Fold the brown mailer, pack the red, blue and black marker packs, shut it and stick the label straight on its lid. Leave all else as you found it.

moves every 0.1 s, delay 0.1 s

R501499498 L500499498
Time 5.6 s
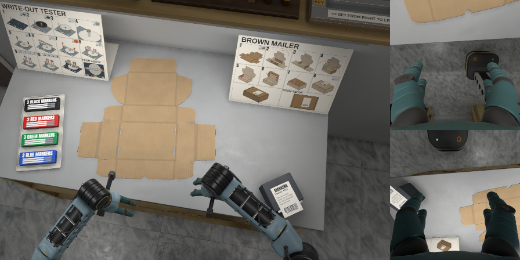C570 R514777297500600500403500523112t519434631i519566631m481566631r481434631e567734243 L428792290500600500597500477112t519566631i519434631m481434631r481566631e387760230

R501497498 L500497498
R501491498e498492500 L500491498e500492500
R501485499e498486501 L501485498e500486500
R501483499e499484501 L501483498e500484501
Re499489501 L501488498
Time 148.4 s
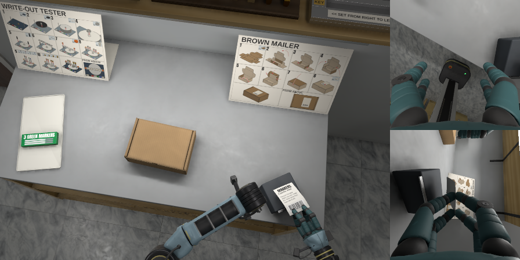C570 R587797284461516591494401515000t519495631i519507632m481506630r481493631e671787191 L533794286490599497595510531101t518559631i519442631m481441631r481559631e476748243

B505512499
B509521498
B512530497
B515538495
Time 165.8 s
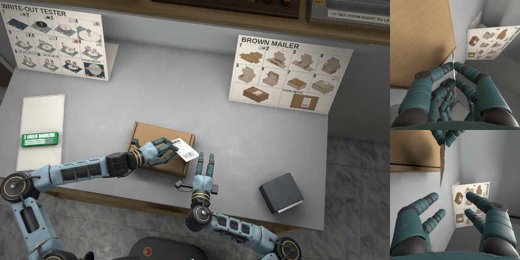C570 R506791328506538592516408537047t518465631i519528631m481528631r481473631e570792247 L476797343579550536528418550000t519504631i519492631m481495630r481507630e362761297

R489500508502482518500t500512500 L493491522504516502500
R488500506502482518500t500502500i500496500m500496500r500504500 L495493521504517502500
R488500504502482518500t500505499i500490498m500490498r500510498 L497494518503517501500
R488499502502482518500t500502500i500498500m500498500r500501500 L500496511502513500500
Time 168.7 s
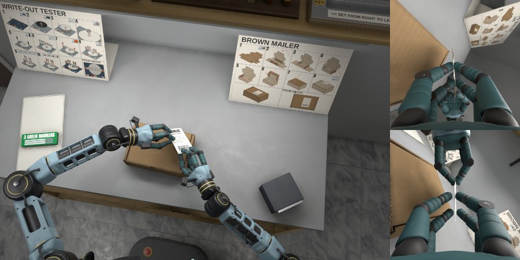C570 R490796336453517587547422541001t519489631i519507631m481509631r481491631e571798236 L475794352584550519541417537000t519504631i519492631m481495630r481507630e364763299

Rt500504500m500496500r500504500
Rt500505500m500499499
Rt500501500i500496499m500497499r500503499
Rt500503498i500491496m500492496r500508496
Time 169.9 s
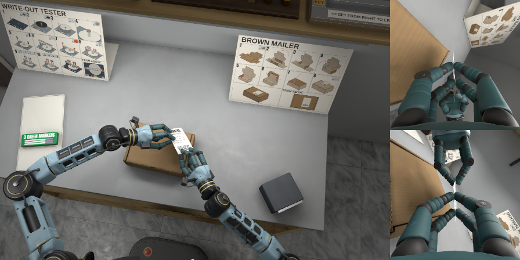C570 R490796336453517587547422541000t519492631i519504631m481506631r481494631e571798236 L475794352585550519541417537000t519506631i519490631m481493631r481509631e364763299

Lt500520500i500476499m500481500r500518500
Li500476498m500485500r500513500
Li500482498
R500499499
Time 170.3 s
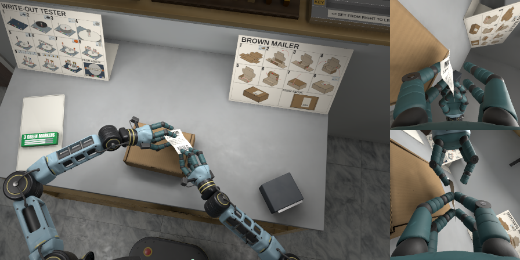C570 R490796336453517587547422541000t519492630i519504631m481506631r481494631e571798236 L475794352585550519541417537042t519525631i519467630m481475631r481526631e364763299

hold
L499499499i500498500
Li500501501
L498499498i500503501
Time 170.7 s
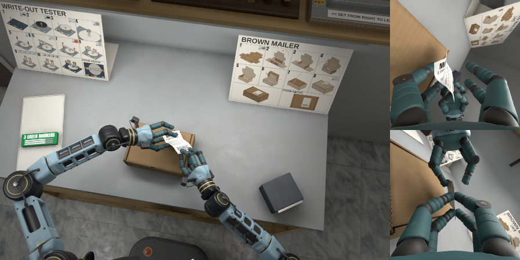C570 R490796337453517586547422541000t519492630i519504631m481506631r481494631e571798236 L475794352585550519541417537049t519526631i519461630m481473631r481527631e364763299

L498498498i500505501
Li500505501
L498498499i500505501
Li500505500
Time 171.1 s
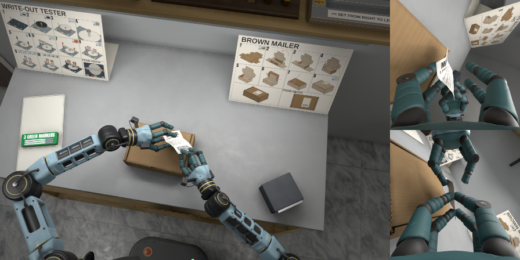C570 R490796337453517587547422541000t519492630i519504631m481506631r481494631e571798236 L474794351585550519541417537044t519526631i519466631m481473631r481527631e364763298

L498499499i500504500
Li500503500
Li500502500
hold
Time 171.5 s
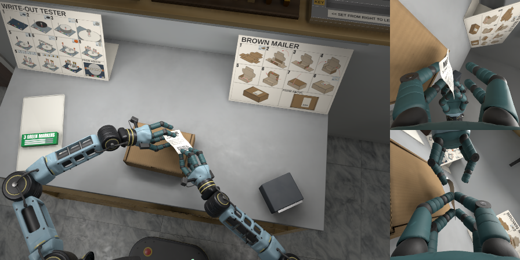C570 R490796337453517587547422541000t519492630i519504631m481506631r481494631e571798236 L474794351585550519541417537039t519526631i519471631m481473631r481527631e363763298

hold
L499500500t500511500i500490500m500490500r500510500
L498500501i500492500
L496501502m500491500r500509500
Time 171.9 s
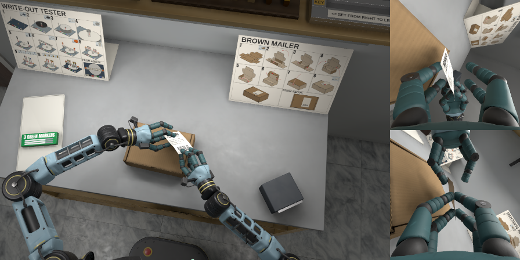C570 R490796336453517587547422541000t519492630i519504631m481506631r481494631e571798236 L474794352585550519541417537048t519532631i519467631m481470631r481531631e363763298

L495502503t500503500
L493502503
L492503504
L491502505
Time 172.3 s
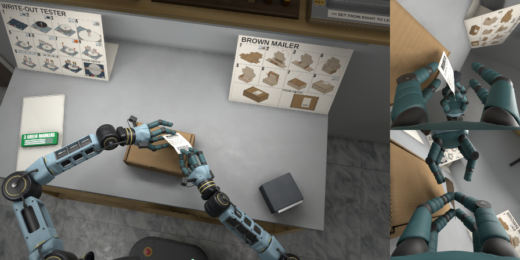C570 R490796336453517587547422541000t519492630i519504631m481506631r481494631e571798236 L472795353584550519541417537057t519537631i519464631m481463631r481537631e363764298

L490501505
L489500505
L489499505
L491498503
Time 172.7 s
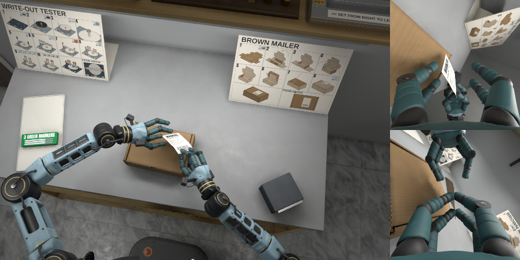C570 R490796336453517587547422541000t519492630i519504631m481506631r481494631e571798236 L469795355585550519541417537057t519537631i519463631m481463631r481537631e362765297

hold
hold
hold
hold
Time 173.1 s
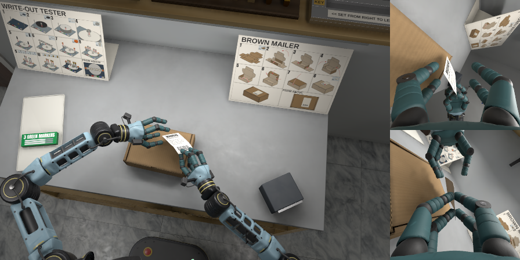C570 R490796336453517587547422541000t519492630i519504631m481506631r481494631e571798236 L467795356584550519541417537057t519537631i519463631m481463631r481537631e361765296

L492493497t500512500i500488500m500488500r500512500
L482485495500501502500t500522500i500477500m500478500r500522500e491490494
L472476493499503511500
L467472492498505520500
L474477493498504520500
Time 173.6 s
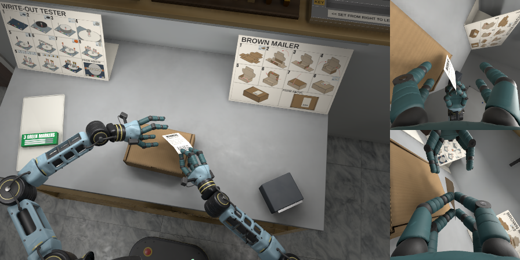C570 R490796336453517587547422541000t519492630i519504631m481506631r481494631e571798236 L461790354582554518546419537097t519557631i519444632m481445632r481555631e358760294

L484486496498502514500
hold
Lm500499500r500501500
hold
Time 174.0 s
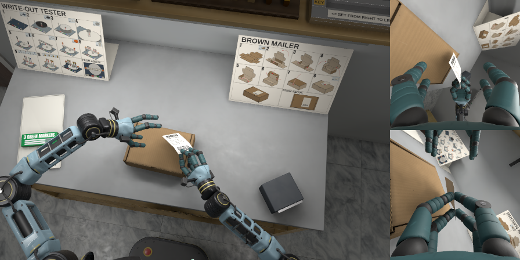C570 R490796336453517587547422541000t519492630i519504631m481506631r481494631e571798236 L456786353574566515558427537102t519559631i519441631m481442631r481558631e358756294

hold
R491497499500505493500 L496499500499502508500
R483494499499511487500 L491498501498504515500
R475492500498515482500 L487497502497505521500
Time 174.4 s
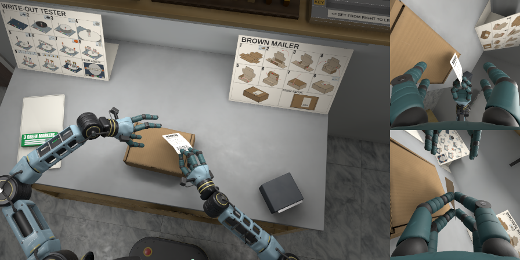C570 R489796337457519588545419539000t519492630i519504631m481506631r481494631e569799239 L455786353570571513563432537102t519559631i519441631m481441631r481559631e360754295

R472492500498517480500 L486498502497505524500
R471493499498518480500 L486497501497505525500
R471493499499518480500e448513549 L487498501498505525500
R471495499499517481500e447507547 L488497501498505525500e529479511
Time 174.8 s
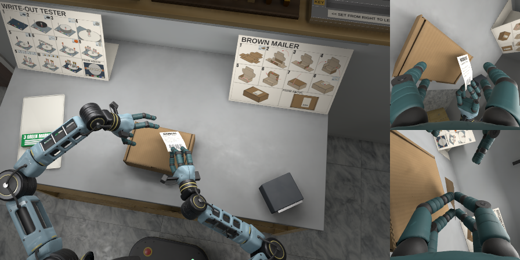C570 R480794337479528594533412534000t519492630i519504631m481506631r481494631e555805252 L450786354550586507580451535102t519559631i519441631m481441631r481559631e367749299

R471497499498516481500 L489498501497505525500
R471498499498514483500i500488494m500486493r500514493 L490499500497505525500
R471500498498513484500 L491502500497505525500
R472501499499512486500 L493506499498505525500
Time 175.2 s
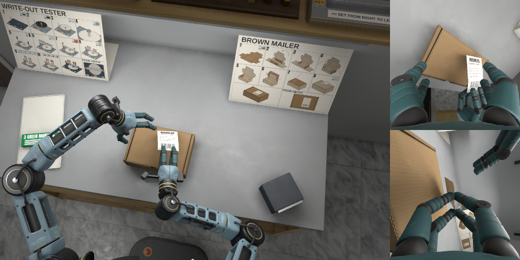C570 R472793338500532595521407531000t519492630i519504631m481506631r481494631e539806265 L446787355526597502592475531102t519559631i519441631m481441631r481559631e376743302

R472502499499512486500 L494510499498505525500
R472504500499512486500 L494515499498505525500
R473505499499511487500 L495517499498504524500
R480503499499508491500 L497513498498503518500
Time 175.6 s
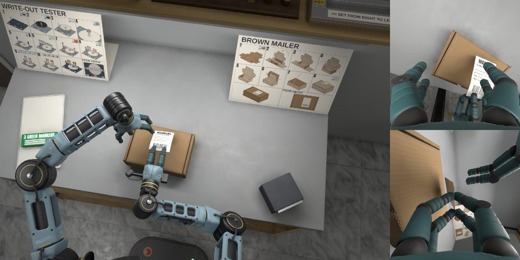C570 R463795338518531593511405530000t519492630i519504631m481506631r481494631e523804271 L443791355499600498597501526102t519559631i519441631m481441631r481559631e386741305

hold
hold
hold
hold
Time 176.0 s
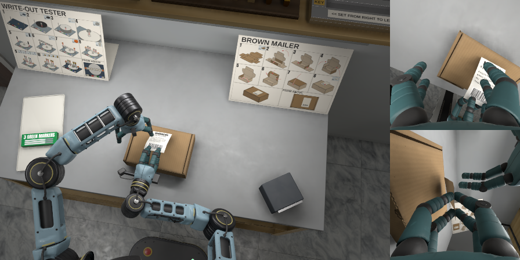C570 R460795338523531592508405530000t519492630i519504631m481506631r481494631e518803272 L443793355490599497596510525102t519559631i519441631m481441631r481559631e390741305

hold
hold
hold
R502499499
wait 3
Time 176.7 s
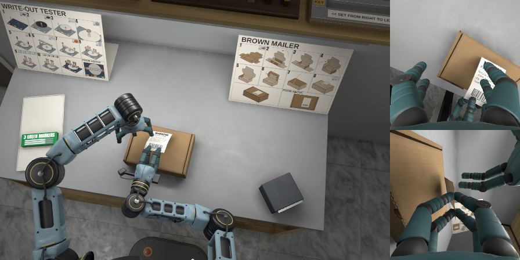C570 R461795338522531592508405530000t519492630i519504631m481506631r481494631e519803272 L443793355490599497596510525102t519559631i519441631m481441631r481559631e390741305

hold
R501504498
R501509498
R501512498
R500512498499500500500 L501500499
R500512495496500501500e500502498 L504504498
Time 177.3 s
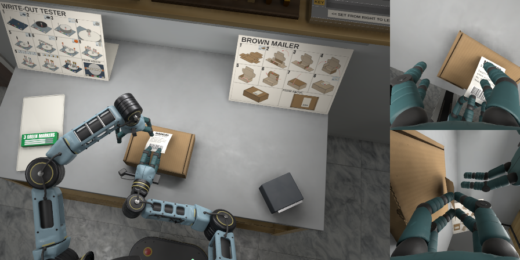C570 R461798338522531592508405530000t519492630i519504631m481506631r481494631e519804271 L443793355490599497596510525102t519559631i519441631m481441631r481559631e390741305

R499513492493500502500 L509509496
R499514491490500502500 L514515494
R498514491489500503500 L517520492
R499515492490500502500 L517526491
